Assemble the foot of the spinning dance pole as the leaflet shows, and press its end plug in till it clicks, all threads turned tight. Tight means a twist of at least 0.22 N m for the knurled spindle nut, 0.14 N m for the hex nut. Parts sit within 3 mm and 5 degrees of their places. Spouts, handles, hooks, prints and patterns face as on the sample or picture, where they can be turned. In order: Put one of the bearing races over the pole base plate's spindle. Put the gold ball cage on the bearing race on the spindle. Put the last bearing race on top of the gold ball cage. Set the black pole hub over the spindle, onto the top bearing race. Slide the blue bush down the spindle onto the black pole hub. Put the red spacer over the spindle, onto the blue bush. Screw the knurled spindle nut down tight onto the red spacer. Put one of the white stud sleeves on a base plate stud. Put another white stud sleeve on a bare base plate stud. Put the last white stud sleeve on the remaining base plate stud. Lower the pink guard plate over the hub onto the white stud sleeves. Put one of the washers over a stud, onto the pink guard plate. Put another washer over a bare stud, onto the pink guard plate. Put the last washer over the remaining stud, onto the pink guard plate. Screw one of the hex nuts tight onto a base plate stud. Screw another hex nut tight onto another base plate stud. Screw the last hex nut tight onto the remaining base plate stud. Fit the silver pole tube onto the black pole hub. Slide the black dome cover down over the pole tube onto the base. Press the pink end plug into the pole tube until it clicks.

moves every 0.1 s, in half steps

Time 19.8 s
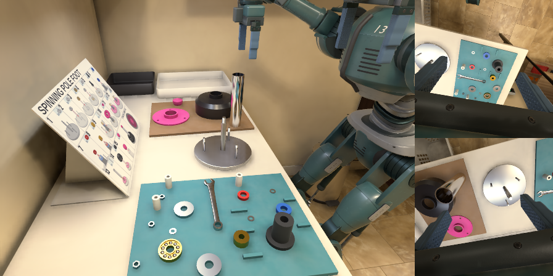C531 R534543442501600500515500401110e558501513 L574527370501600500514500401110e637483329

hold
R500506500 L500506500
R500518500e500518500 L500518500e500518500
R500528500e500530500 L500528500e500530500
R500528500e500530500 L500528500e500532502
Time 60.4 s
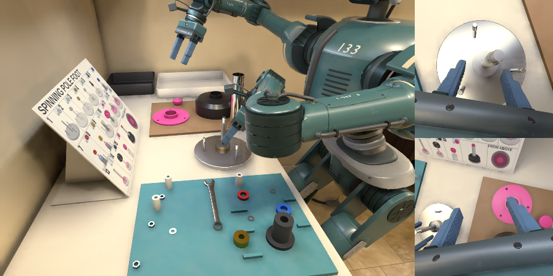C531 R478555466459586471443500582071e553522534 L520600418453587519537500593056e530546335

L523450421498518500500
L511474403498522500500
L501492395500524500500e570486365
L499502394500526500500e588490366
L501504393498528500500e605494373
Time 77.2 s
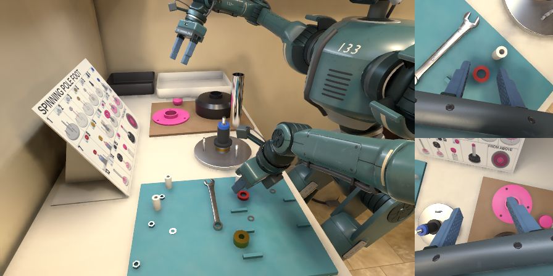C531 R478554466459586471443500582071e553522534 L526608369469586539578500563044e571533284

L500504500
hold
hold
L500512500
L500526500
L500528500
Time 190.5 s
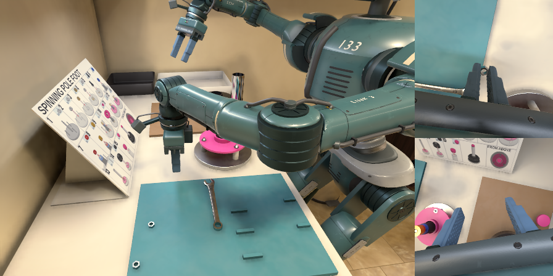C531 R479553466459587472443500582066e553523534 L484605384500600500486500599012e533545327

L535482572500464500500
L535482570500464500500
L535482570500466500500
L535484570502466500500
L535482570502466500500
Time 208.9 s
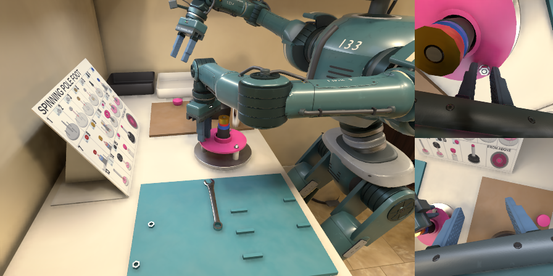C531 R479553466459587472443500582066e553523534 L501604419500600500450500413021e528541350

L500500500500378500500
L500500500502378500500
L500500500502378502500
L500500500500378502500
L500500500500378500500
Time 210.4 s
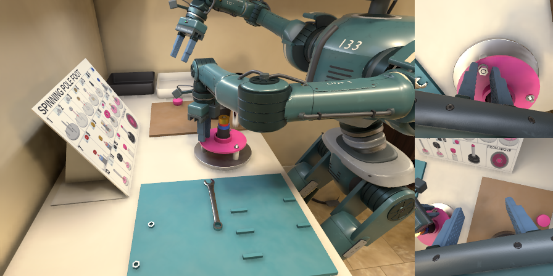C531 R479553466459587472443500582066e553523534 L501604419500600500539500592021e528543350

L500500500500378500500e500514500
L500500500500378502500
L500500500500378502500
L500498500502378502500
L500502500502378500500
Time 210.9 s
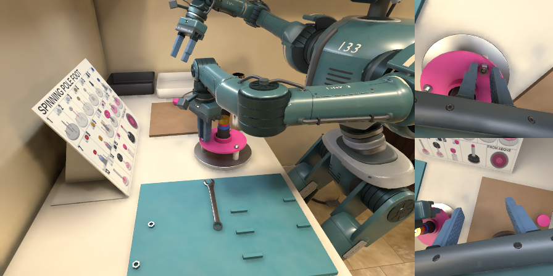C531 R479553466459586472443500582066e553524534 L501604419500600500436500577021e528545350

L498500500502386500500
L500500500500426500500
L500500500500470500500
hold
L500500500
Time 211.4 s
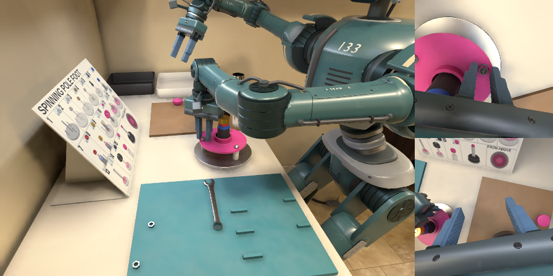C531 R479553466459587472443500582066e553524534 L501604419500600500409500542021e528546350

L500500500500508500479
L500500500500548500500
L500500500498594500500
L498500500498618500500
L498500500500622500500
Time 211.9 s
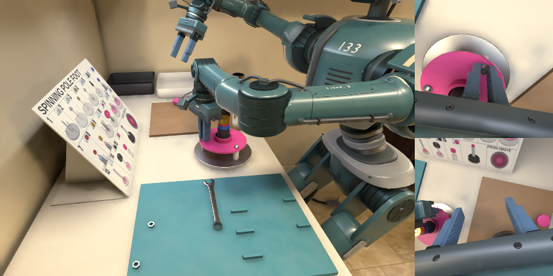C531 R479553466459587472443500582066e553524534 L501604419500600500454500589012e528545350

L498500500500622500500
L498500500498622500500
L498500500498622500500
L498502502498622500500
L498500502498622500500
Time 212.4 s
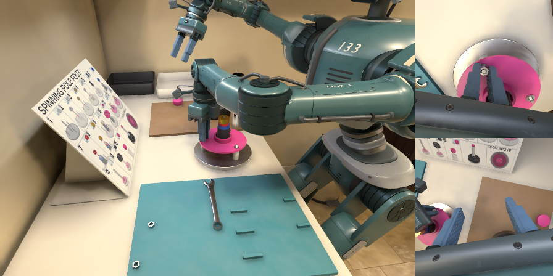C531 R479553466459586472443500582066e553524534 L501604418500600500557500582012e528544349

L498500502500622500500
L498500502500624500500
L498500502500622500500
L498500502500622500500
L498502502498622500500
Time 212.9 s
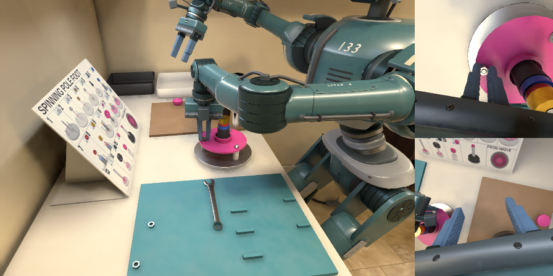C531 R479553466459587472443500582066e553524534 L501604418500600500599500487012e528543349

L500502502498622500500
L500502502500622500500
L500502502500624500500
L500502502498624500500
L500502502498622500500
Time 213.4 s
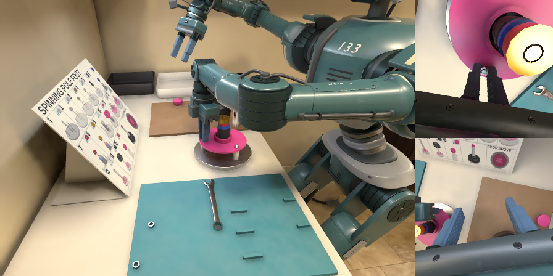C531 R479553466459587472443500582066e553524534 L501604418500600500534500406012e528543350

L500502502498622498500
L500502500498622498500
L500502500498622498500
L500502500500622500500
L500502500500614500500
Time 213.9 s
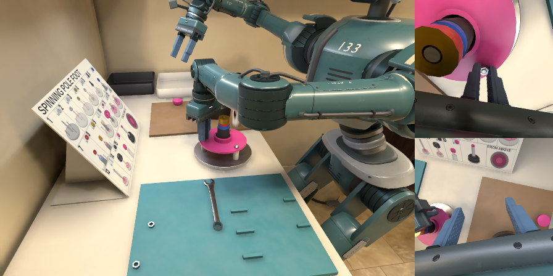C531 R479553466459587472443500582066e553524534 L501604419500600500432500426012e528542350

L500502500498574500500
L500502500498522500510
L500502500500458500509
L500500500500408500500
L500498500500382500500
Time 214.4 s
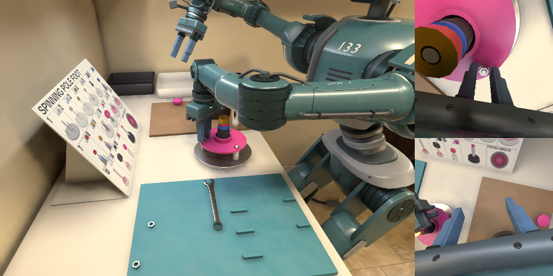C531 R479553466459587472443500582066e553524534 L501604419500600500449500414021e528542350

L500498500502378500500
L500500500502378502500
L500500500500378500500
L500500500500378500500
L500500500502378500500
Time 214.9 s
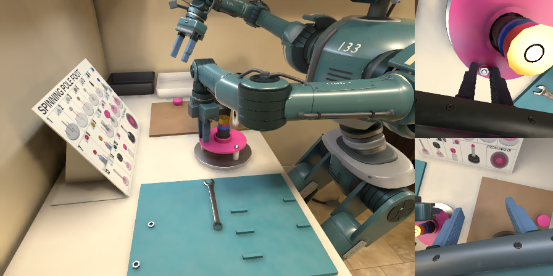C531 R479553466459587472443500582066e553524534 L501604419500600500553500415021e528542350

L500500500502378502500
L500500500502378500500
L500500500500378500500
L500500500500376500500
L500500500500376500500
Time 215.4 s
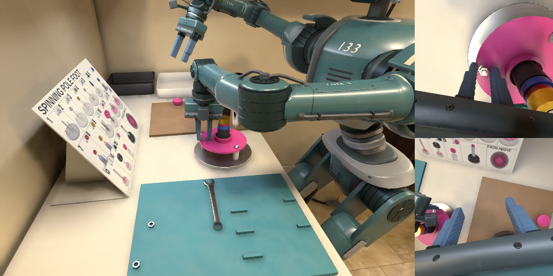C531 R479553466459587472443500582066e553524534 L501604419500600500600500508021e528543350

L500500500502378500500
L500500500502378502500
L500500500500378502500
L500500500500378500500
L500500500500378500500
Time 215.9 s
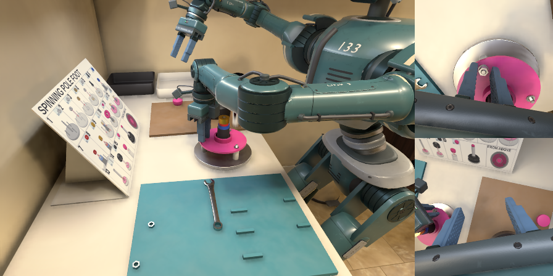C531 R479553466459587472443500582066e553524534 L501604419500600500539500592021e528543350

L500500500502378500500
L500500500502378500500
L500500500500378500500
L500500500500378500500
L500500500500378500500e502514498
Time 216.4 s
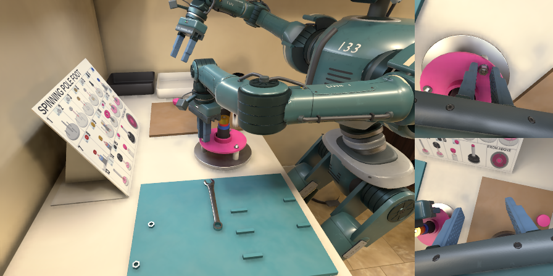C531 R479553466459586472443500582066e553524534 L501604419500600500437500577021e528544350

L500500500500386500500
L500502500500426500500
L500502500500470500500
hold
hold
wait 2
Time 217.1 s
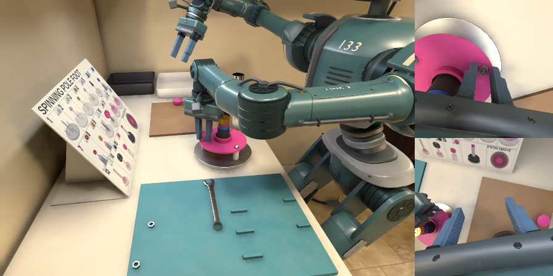C531 R479553466459587472443500582066e553523534 L501604419500600500410501543021e528546350

L500500500500548500479
L500500500500598500500
L500500500500620500500
L500500500500622500500
L500500500500622500500
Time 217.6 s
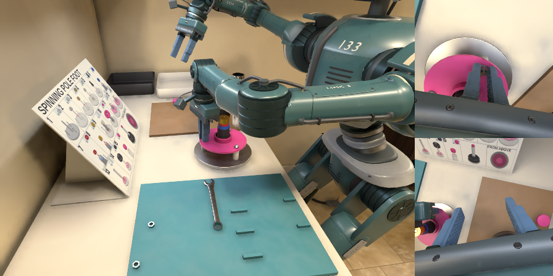C531 R479553466459587472443500582066e553523534 L501604418500600500464500593012e528545349

L500500500498622500500
L500500500498622500500
L500500500500622500500
L500500500500622500500
L500500500498622500500
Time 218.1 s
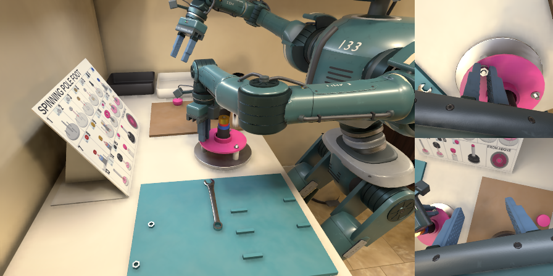C531 R479553466459586472443500582066e553523534 L501604419500600500558500582012e528544349

L500500500498622500500
L500500500498622500500
L500500500498622500500
L500500500498622500500
L500500500498622500500
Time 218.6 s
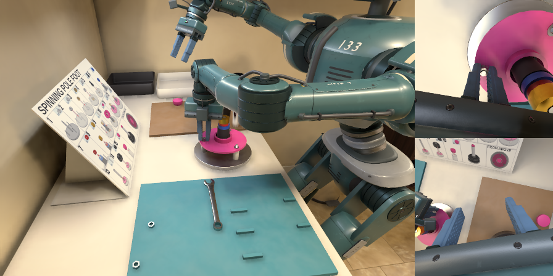C531 R479553466459587472443500582066e553523534 L501604419500600500597500476012e528543350

L500500500498622500500
L498500500498622500500
L498500500498622500500
L498500500498622500500
L498500500498622500500
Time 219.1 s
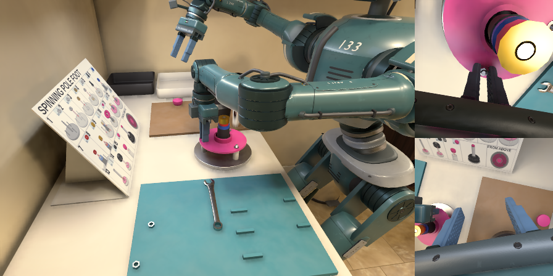C531 R479553466459586472443500582066e553523534 L501605419500600500524500403012e528542350

L498500500498622500500
L498500500498622500500
L498500500498622500500
L498500500498616500500
L498500502498576500500
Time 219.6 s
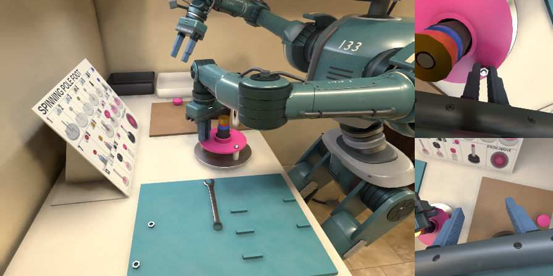C531 R479553466459586472443500582066e553523534 L501605419500600500427500431013e528542350

L500500500500530500510
L500500500500492500508
L500500500500472500500
L500502500500462500500
L500502500500460500500
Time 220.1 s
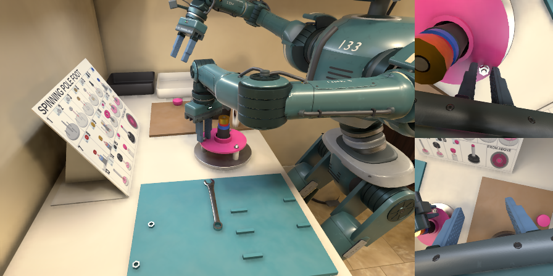C531 R479553466459587472443500582066e553523534 L501605419500600500430500429021e528542350

L500500500500460500500
L500500500500456500500
L500500500500428502500
L500500500500398502500
L502500500502382500500
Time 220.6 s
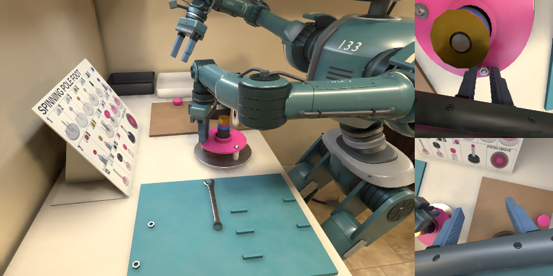C531 R479553466459587472443500582066e553523534 L501605419500600500470499405021e528542350

L500500500502378500500
L500500500502378500500
L500498500500378500500
L500500500500378500500
L500500500502378500500
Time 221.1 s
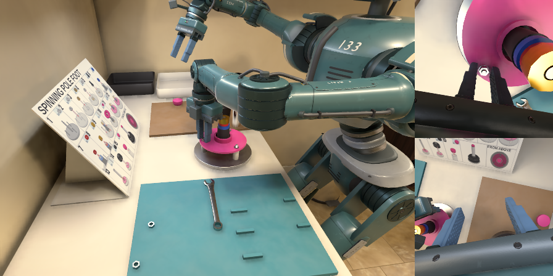C531 R479553466459587472443500582066e553523534 L501605419500600499578499437021e528542350

L500500500502378502500
L500500500502378502500
L500500500500378500500
L500500500500378500500
L500500500502378500500
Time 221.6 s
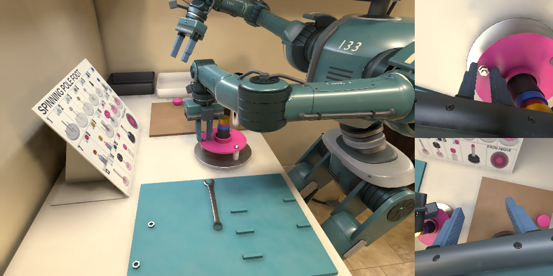C531 R479553466459587472443500582066e553523534 L501605419500600500592500540021e528543350

L500500500502378500500
L500500500500378500500
L500500500500378500500
L500500500500378502500
L500500500500376502500
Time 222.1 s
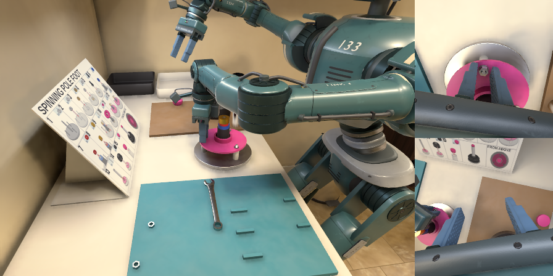C531 R479553466459587472443500582066e553523534 L501605419500600500507500600021e528544350

L500500500502378500500
L500500500502378500500
L500500500502378500500
L500500500500386500500
L500500500500426500500
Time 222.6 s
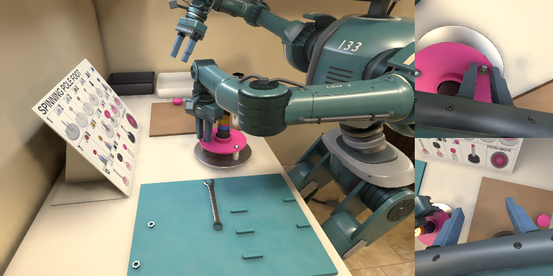C531 R479553466459587472443500582066e553523534 L501605419500600500416500554021e528545350

L500500500500470500500
hold
hold
L500500500500542500500
L500500500500584500500
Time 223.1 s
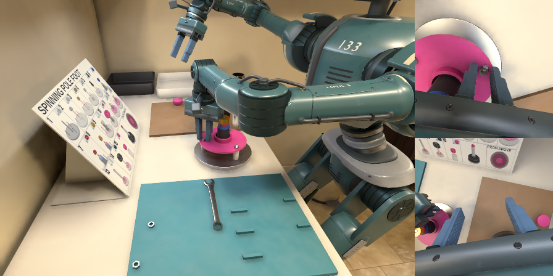C531 R479553466459587472443500582066e553523534 L501605419500600500414500551021e528545350

L500500500498606500500
L500500500498606500479
L500500500500608500500
L500500500500612500500
L500500500500614500500
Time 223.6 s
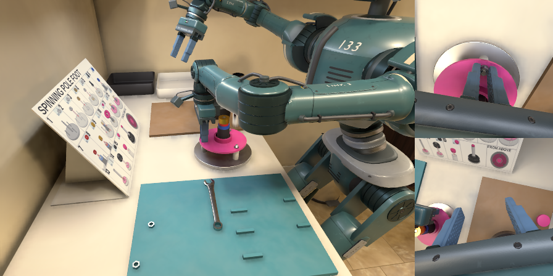C531 R479553466459587472443500582066e553523534 L501605419500600500491500600013e528544349

L500500500498612500500
L500500500498586500500
L500500500500558500500
L500500500500544500500
L500500500500540500500
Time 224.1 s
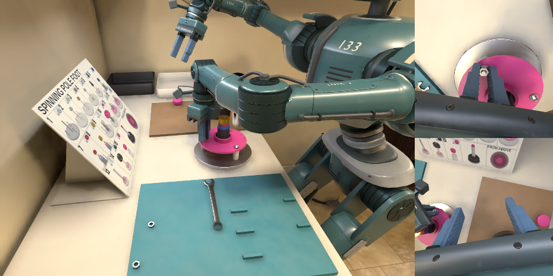C531 R479553466459587472443500582066e553523534 L501605419500600500557500582013e528543349

L500500500498538500500
L500500500500542500500
L500500500500566500500
L500500500498594500500
L500500500498612500500
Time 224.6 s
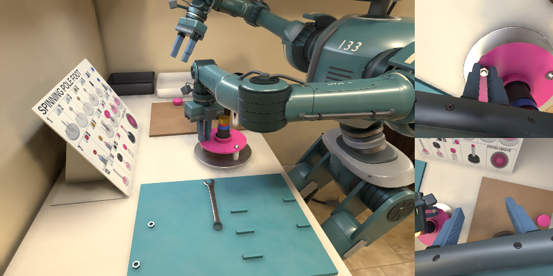C531 R479553466459587472443500582066e553523534 L501605419500600500591500543013e528543350

L500500500498612500500
L500500500500588500500
L500500500500560500500
L500500500500544500500
L500500500500538500500
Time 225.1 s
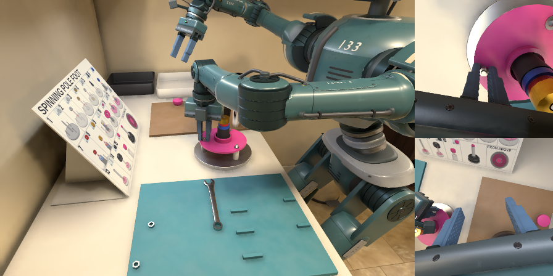C531 R479553466459587472443500582066e553523534 L501605419500600500597500474013e528542350

L500500500500536500500
L500500500500542500500
L500500500498568500500
L500500500498596500500
L500500500498612500500
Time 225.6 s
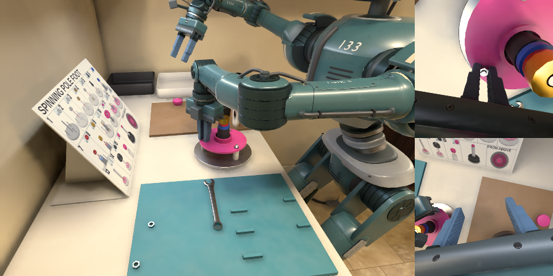C531 R479553466459587472443500582066e553523534 L501605419500600500570500429012e528542350

L500500500500612500500
L500500500500588500500
L500500500500560500500
L500500500498546500500
L500500500498542500500
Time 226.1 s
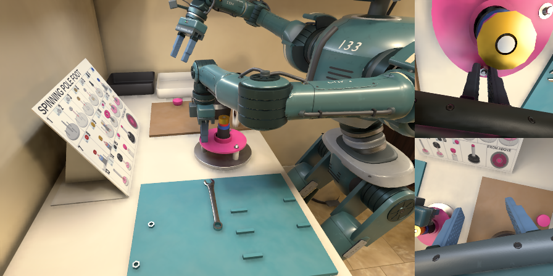C531 R479553466459587472443500582066e553523534 L501605419500600500510500400013e528542350

L500500500500540500500
L500500500500544500500
L500500500500570500500
L500500500498598500500
L500500500498612498500
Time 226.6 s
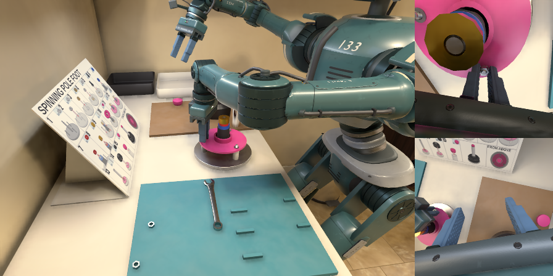C531 R479553466459587472443500582066e553523534 L501605419500600500456500410013e528542350

L500500500498606498500
L500500500500570500500
L500500500500528502510
L500500500500492500508
L500500500500472500500
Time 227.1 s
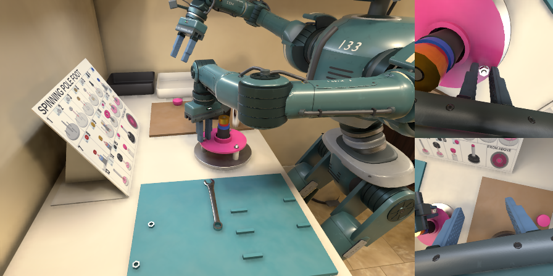C531 R479553466459587472443500582066e553523534 L501605419500600500421500439022e528541350

L500500500500462500500
L500500500500460500500
L500500500500460500500
L500500500500454500500
L500500500500428500500
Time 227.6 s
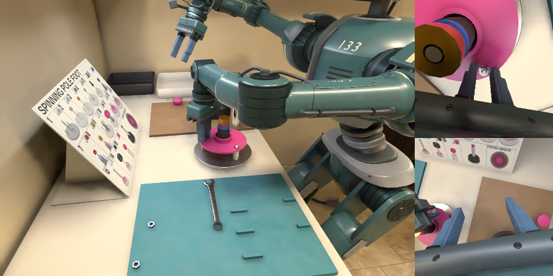C531 R479553466459587472443500582066e553523534 L501605419500600500448500415021e528542350

L500500500502398500500
L500500500502382502500
L500500500500378502500
L500500500500378500500
L500500500502378500500
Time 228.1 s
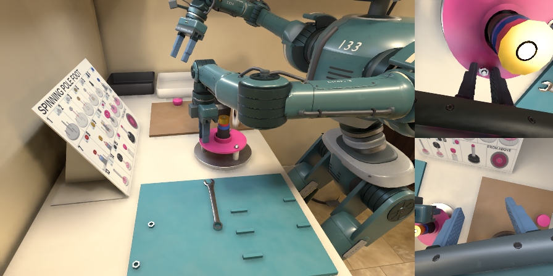C531 R479553466459587472443500582066e553523534 L501605419500600499543500410021e528542350

L500500500502378500500
L500500500502378500500
L500500500500378500500
L500500500500378500500e500508502
L500500500502378500500
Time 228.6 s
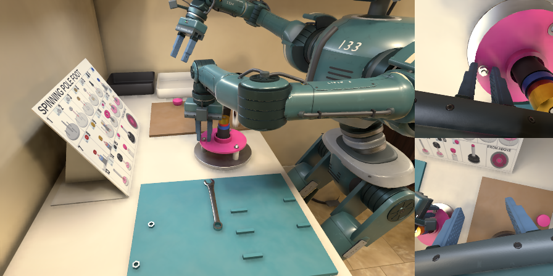C531 R479553466459587472443500582066e553523534 L501605419500600500600500497021e528543350

L500500500502376502500
L500500500500378502500
L500500500500378500500
L500500500502378500500
L500500500502378500500
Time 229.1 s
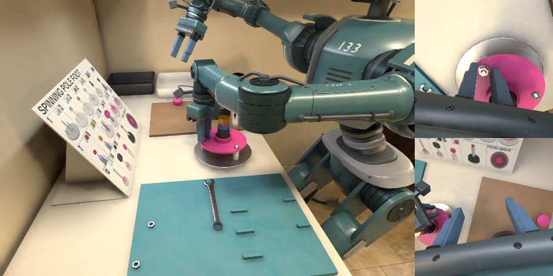C531 R479553466459587472443500582066e553524534 L501605419500600500549500587021e528544350

L500500500500378500500
L500500500500378500500
L500500500500378500500
L500500500500378500500
L500500500500376500500
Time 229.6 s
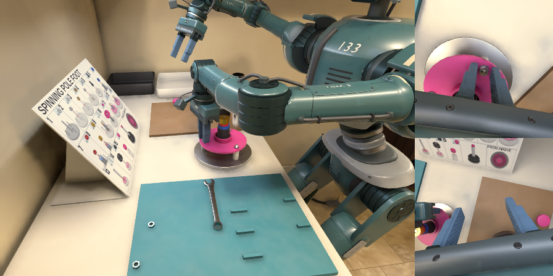C531 R479553466459587472443500582066e553524534 L501605419500600500445500584021e528544350

L500500500502386502500
L500500500502426502500
L500500500500470500500
hold
hold
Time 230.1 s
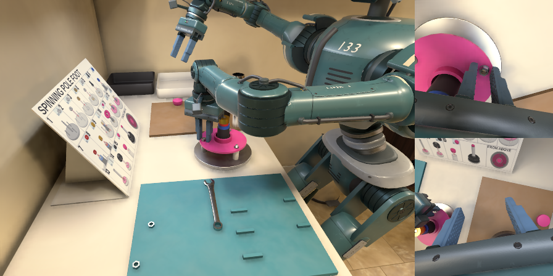C531 R479553466459587472443500582066e553524534 L501605419500600500409500542021e528545350

L500500500500542500500
L500498500500584500500
L500498500500604500500
L500500500498604500479
L500502500498608500500
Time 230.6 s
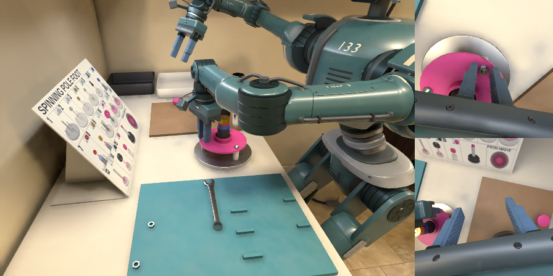C531 R479553466459587472443500582066e553524534 L501605419500600500454500589017e528544350

L500500500498612500500
L500500500500614498500
L500500500500612498500
L500500500500586500500
L500500500500558500500
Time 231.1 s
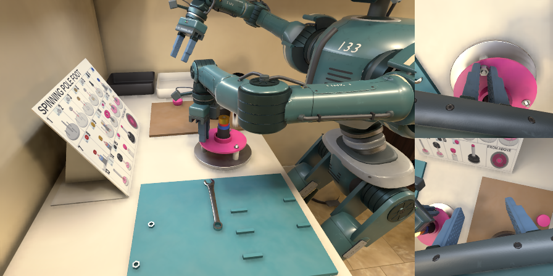C531 R479553466459587472443500582066e553524534 L501605419500600500544500590013e528544350

L500500500500542500500
L500500502500538500500
L500500502500536500500
L500500500500542500500
L500500500500572500500
